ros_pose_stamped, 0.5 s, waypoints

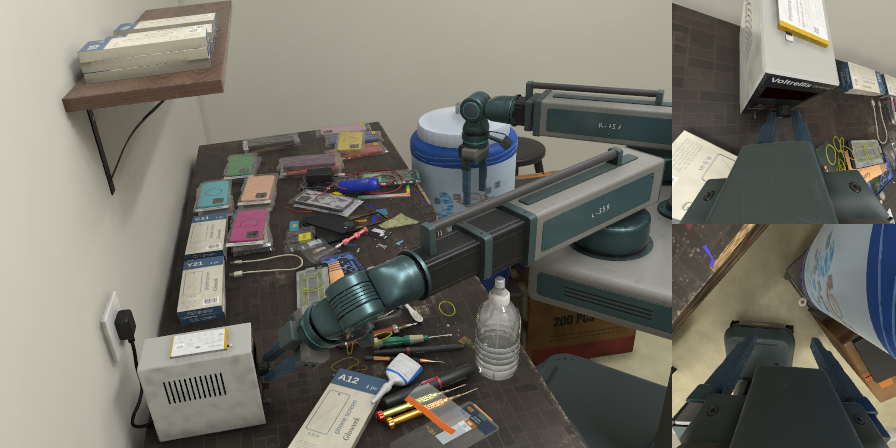R 464 -139 10, 0 0 -100, 0 -100 0, 80. L 412 709 77, 69 11 -72, 62 -61 49, 22. Camera -181 1214 735, 57 -68 -47, -79 -60 -9
right_pose: {position: {x: 0.4642, y: -0.1388, z: 0.0104}, orientation: {x: 1.000, y: 0.000, z: -0.001, w: 0.000}}
right_gripper: {position: 0.0800}
left_pose: {position: {x: 0.4117, y: 0.7087, z: 0.0773}, orientation: {x: 0.824, y: 0.424, z: 0.358, w: 0.116}}
left_gripper: {position: 0.0217}

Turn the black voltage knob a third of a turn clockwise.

right_pose: {position: {x: 0.4642, y: -0.1389, z: 0.0104}, orientation: {x: 1.000, y: 0.000, z: -0.001, w: 0.000}}
left_pose: {position: {x: 0.4118, y: 0.7077, z: 0.0776}, orientation: {x: 0.833, y: 0.404, z: 0.376, w: 0.005}}
left_gripper: {position: 0.0188}
